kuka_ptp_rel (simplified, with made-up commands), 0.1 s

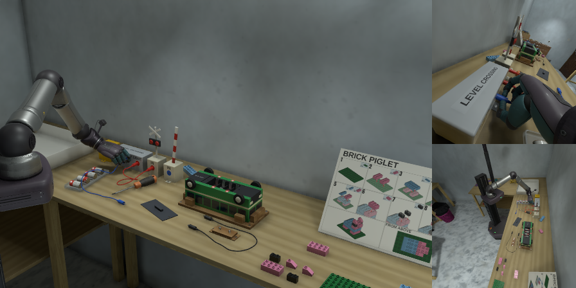R joints -63 74 -5 66 -58 65 162, 498 414 30, 44 3 -90, 54 -81 24, 1, tips 20 36 106, 21 58 109, 7 45 62, -10 43 56, -22 42 51. Torso joints 760. Base. Camera 27 -1599 943, 38 85 -37, 91 -41 0

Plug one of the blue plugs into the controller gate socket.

PTP_REL {A1 0.05, A2 -0.09, A3 -0.02, A4 0.09, A5 -0.01, A6 -0.05, A7 -0.04}
GRIP(2.6)
SET_thumb({thumb_x -0.2, thumb_y -1.1, thumb_z 0.0})
SET_index({index_x -0.2, index_y 2.5, index_z -0.2})
SET_base({forward -0.4, left -0.2, turn_left 0.03})
